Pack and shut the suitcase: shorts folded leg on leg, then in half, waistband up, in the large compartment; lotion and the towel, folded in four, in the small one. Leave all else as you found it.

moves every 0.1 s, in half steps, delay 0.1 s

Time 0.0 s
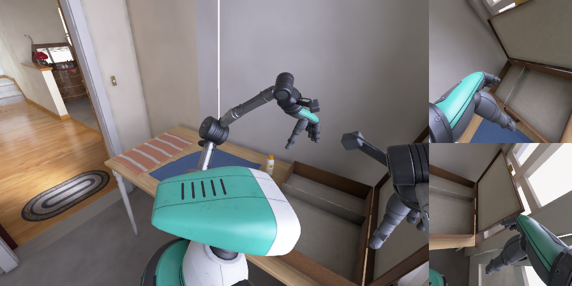C530 R581585310500600500593500536096t515488623i521606624m504606625r487607622l472604602e534580232 L572587399500600500407500463096t515512623i521394624m504394625r487393622l472396602e497592431

hold
B500502504
B498508515
B497515529
B495522543
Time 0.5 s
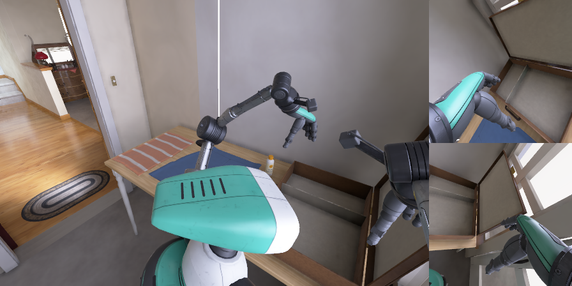C530 R581585314499600500592501539096t515488623i521606624m504606625r487607622l472604602e534580234 L569587403500600501408500460096t515512623i521394624m504394625r487393622l472396602e495592433

B493528554
B491533563
R496498501 L496498501 B491536569
L496498499 B490537573
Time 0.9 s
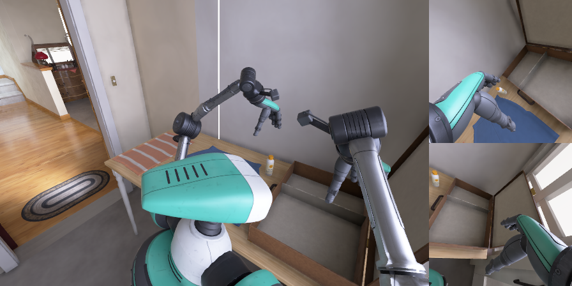C530 R572585343500600500584501554096t515488623i521606624m504606625r487607622l472604602e539580254 L545588429500600500417500445096t515512623i521394624m504394625r487393622l472396602e469592444

B490537573
B491535570
B492532564
B493528555
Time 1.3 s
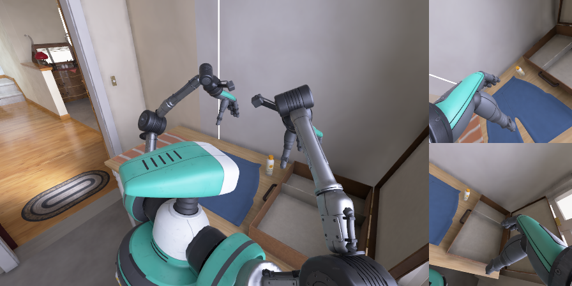C530 R553585377500600499570501571096t515488623i521606624m504606625r487607622l472604602e541580283 L508587455500600500430500428096t515512623i521394624m504394625r487393622l472396602e432592453

B495522543
B497515530
B498508515
hold
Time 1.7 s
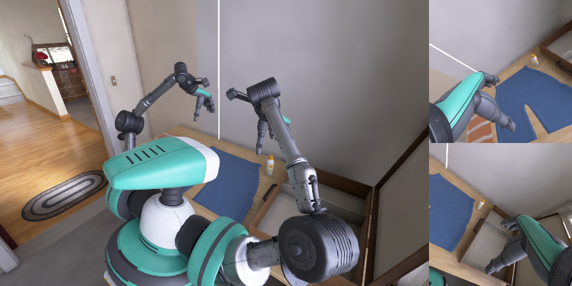C530 R540585393500600499562500579096t515488623i521606624m504606625r487607622l472604602e539580301 L486587465500600500439500421096t515512623i521394624m504394625r487393622l472396602e407592455

hold
hold
hold
hold
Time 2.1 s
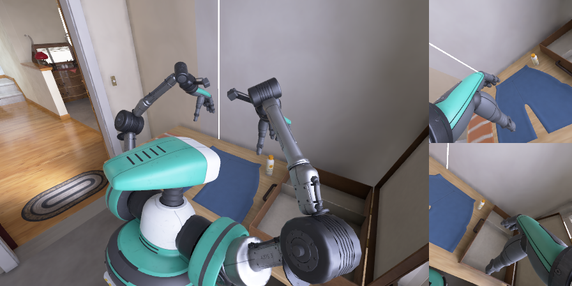C530 R541585392500600499562500579096t515488623i521606624m504606625r487607622l472604602e539580302 L487587464500600500439500421096t515512623i521394624m504394625r487393622l472396602e406592455

hold
hold
hold
B501503503
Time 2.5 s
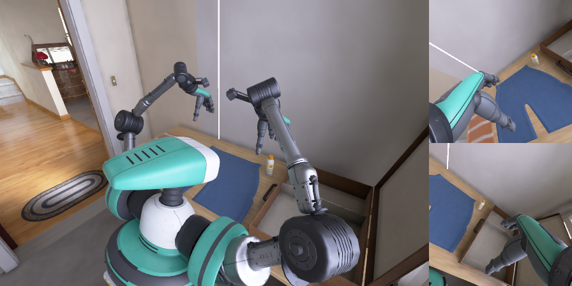C530 R540585393500600499562500579096t515488623i521606624m504606625r487607622l472604602e539580302 L487587465500600500439500421096t515512623i521394624m504394625r487393622l472396602e406592455

B505512511
B509525523
B513537533
B515546542
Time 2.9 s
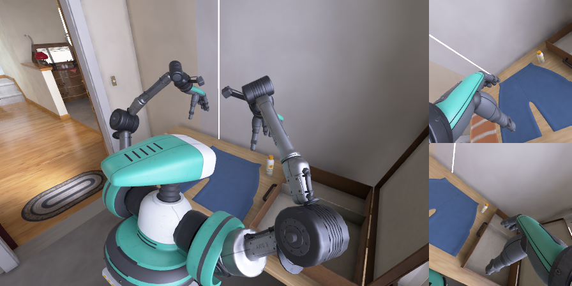C530 R535585402499600500558500582096t515488623i521606624m504606625r487607622l472604602e537580309 L478587472499600501443500418096t515512623i521394624m504394625r487393622l472396602e399592458

B518553548
B519558553
B519559554
B519558554
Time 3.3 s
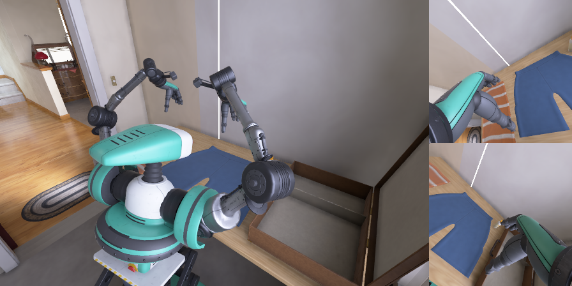C530 R510585437500600499545501589096t515488623i521606624m504606625r487607622l472604602e528580342 L443587497500600500456500410096t515512623i521394624m504394625r487393622l472396602e370592470

B518555551
B516549545
B513540537
B511529527
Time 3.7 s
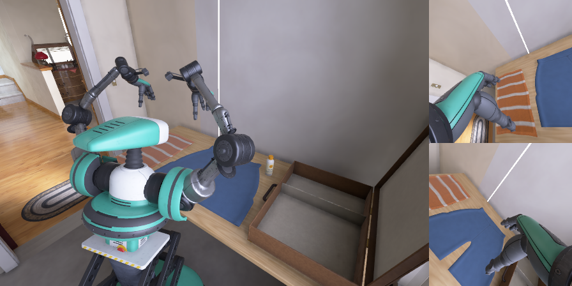C530 R481585465501600499532501595096t515488623i521606624m504606625r487607622l472604602e512580375 L406588515500600500469500405096t515512623i521394624m504394625r487393622l472396602e337592477

B507518516
hold
hold
hold
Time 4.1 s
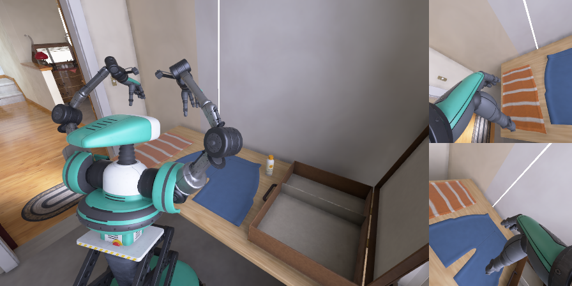C530 R472585472501600499528501596096t515488623i521606624m504606625r487607622l472604602e505580387 L395588519500600500473500404096t515512623i521394624m504394625r487393622l472396602e325592479

hold
hold
hold
hold
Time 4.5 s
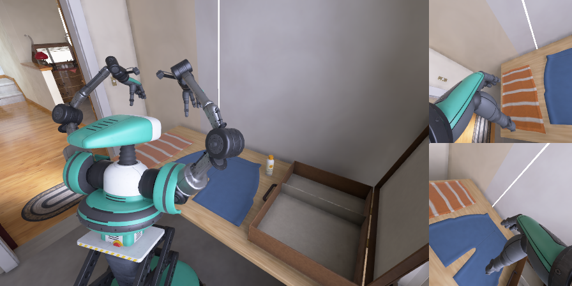C530 R473585472500600499528500596096t515488623i521606624m504606625r487607622l472604602e506580387 L396588519500600500473500404096t515512623i521394624m504394625r487393622l472396602e325592479

hold
hold
hold
hold
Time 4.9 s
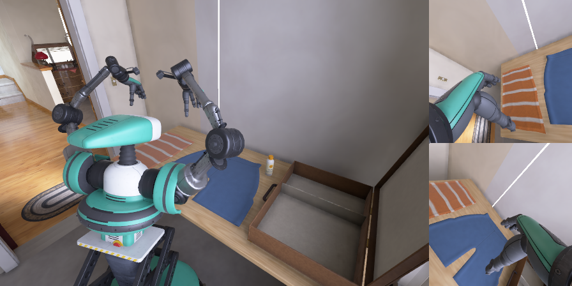C530 R473585472500600499528500596096t515488623i521606624m504606625r487607622l472604602e505580387 L396587518500600500473500404096t515512623i521394624m504394625r487393622l472396602e325592479

R502500500502502502500
R506500501503504509500
R510500502503506517500
R515500505504508523500e512512488
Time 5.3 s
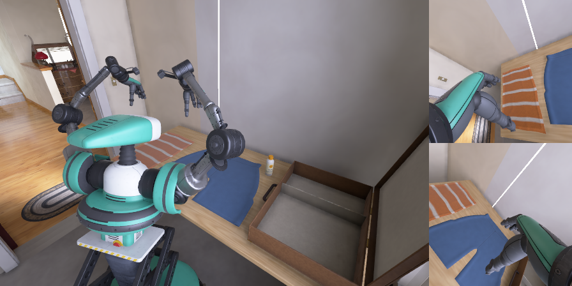C530 R473585472496600501530501596096t515488623i521606624m504606625r487607622l472604602e506581386 L396587519500600500473500404096t515512623i521394624m504394625r487393622l472396602e325592479

R519502505505512531500e515516484
R523500506505516540500e521524483
R529500509508518548500e527532483
R532500514508520556500e532538481
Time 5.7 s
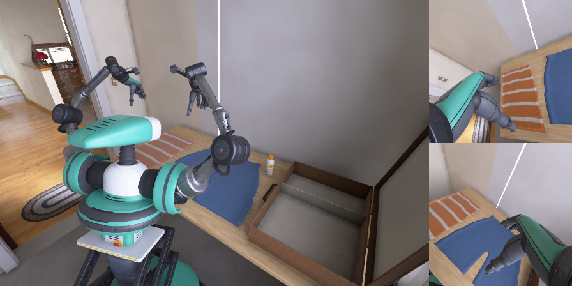C530 R477585474471595506538506592096t515488623i521606624m504606625r487607622l472604602e510585384 L396587519500600500473500404096t515512623i521394624m504394625r487393622l472396602e325592479

R536500514507522564500e536542482
R540498517506524572500e538548482
R545496520502524580500e537556484
R549496523501524587500e539564489
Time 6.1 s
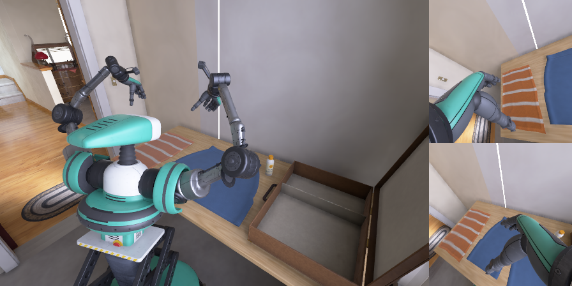C530 R483584478430569519546523586096t515488623i521606624m504606625r487607622l472604602e518594379 L396587518500600500473500404096t515512623i521394624m504394625r487393622l472396602e325592479

R556498530497526595500e540572493
R559500535492524602500e539576499
R562506539487520607500e537580507
R565514546482516613500e536584516
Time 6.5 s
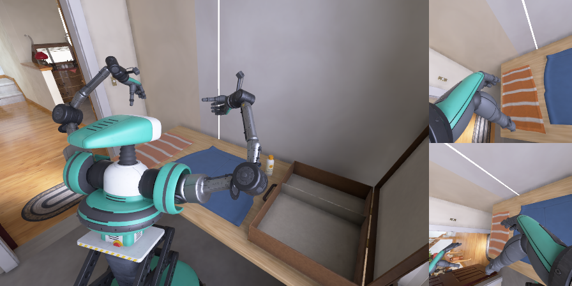C530 R494582485406506533531557576096t515488623i521606624m504606625r487607622l472604602e526609378 L396587519500600500473500404096t515512623i521394624m504394625r487393622l472396602e325592479

R565526558475512617500e532588524
R561542570468506622500e527590531
R551558580462500623500e523588543
R534576593454492624500e517586554
